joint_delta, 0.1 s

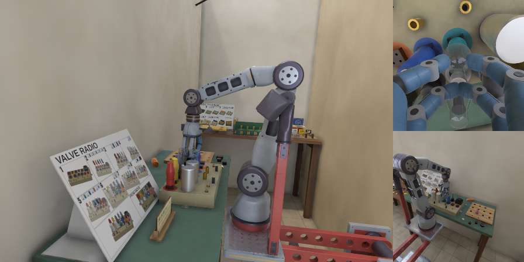R joints 7 -18 129 1 68 -82, 591 -31 125, 1 1 -100, 27 96 1, 15, tips 19 -16 144, 18 15 145, -18 4 142, -18 -4 142. Torso joints 217. Base. Camera 407 1028 426, 15 -97 -18, -99 -16 4

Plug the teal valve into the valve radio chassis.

R499503510499486500485t500536478i500450459m500460465r500541464 B500500500
